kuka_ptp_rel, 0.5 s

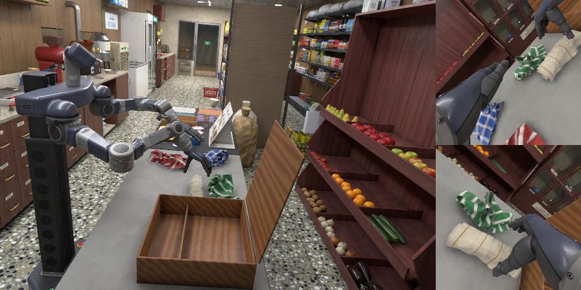R joints 23 81 -78 77 49 -76 54, 628 -80 136, 0 0 -100, 100 0 0, 96, tips 15 -9 124, 21 102 125, 4 104 125, -13 104 122, -28 102 103. L joints 57 87 -82 106 64 -57 34, 545 172 182, 17 -6 -98, -92 34 -18, 30, tips 55 -104 74, 27 -144 97, 4 -153 102, -18 -144 98, -40 -123 85. Torso joints 521. Base. Camera 665 -1398 745, 4 94 -33, 100 -1 8

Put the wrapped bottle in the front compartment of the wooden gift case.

R: PTP_REL {A1 -0.33, A2 -2.76, A3 -1.33, A4 -0.73, A5 -2.24, A6 2.35, A7 0.02}
R: GRIP(95.9)
L: GRIP(29.9)
